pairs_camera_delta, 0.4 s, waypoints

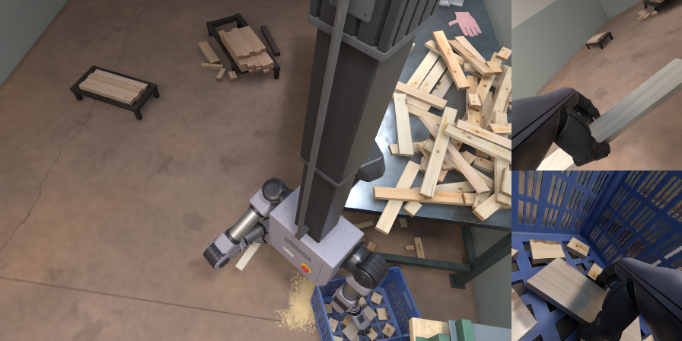R 555 814 1951, 1 56 83, 63 64 -44, 62, tips 15 7 124, 24 83 125, 5 84 125, -14 84 122, -34 76 109. L 20 354 1888, 2 57 82, 81 48 -35, 34, tips 15 -22 124, 23 -71 125, 5 -71 125, -13 -71 121, -32 -66 109. Base. Camera 2119, -2 -57 -82

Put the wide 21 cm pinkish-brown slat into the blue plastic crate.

R: position x=-2 y=-2 z=-4 rotation rx=+0.0 ry=-0.2 rz=-0.9 grip=+12 thumb thumb_x=+0 thumb_y=-6 thumb_z=+0 index index_x=+1 index_y=+9 index_z=+0 middle middle_x=+0 middle_y=+8 middle_z=+0 ring ring_x=-1 ring_y=+8 ring_z=+0 little little_x=-2 little_y=+11 little_z=+0 | L: position x=-1 y=-1 z=+0 grip=-16 thumb thumb_x=+2 thumb_y=-28 thumb_z=-8 index index_x=-1 index_y=+16 index_z=-4 middle middle_x=+0 middle_y=+9 middle_z=-3 ring ring_x=-1 ring_y=+3 ring_z=-1 little little_x=-1 little_y=+0 little_z=+0 | base forward=+0 left=+0 turn_left=+0.0
